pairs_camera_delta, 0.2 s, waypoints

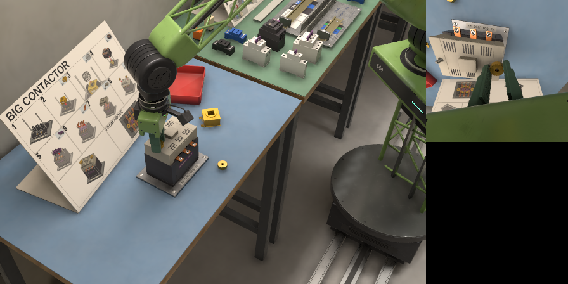R -132 12 1245, -1 70 71, -18 70 -69, 24. Base. Camera 1024, 1 -70 -71

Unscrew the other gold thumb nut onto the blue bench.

position x=+0 y=+0 z=+0 rotation rx=+0.1 ry=-14.4 rz=-14.6 grip=-9 | base forward=+0 left=+0 turn_left=+0.0
